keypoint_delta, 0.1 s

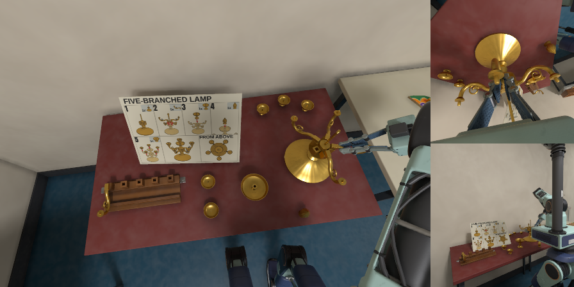R 421 651 283, -64 76 12, -19 -1 -98, 11. Base. Camera 814, -4 90 43, 100 4 0

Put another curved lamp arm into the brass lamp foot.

R500500501504500519496500477
